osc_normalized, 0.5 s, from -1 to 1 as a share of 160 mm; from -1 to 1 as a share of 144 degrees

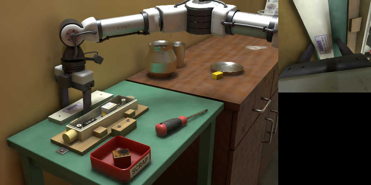R 870 223 800, 8 1 -100, -100 -2 -8, 77. Base. Camera 243 770 1179, 54 -75 -39, -82 -57 -3

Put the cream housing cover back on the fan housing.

[-0.047, 0.001, -0.023, 0.000, 0.024, -0.001, -0.35, 0.000, 0.000, 0.000]
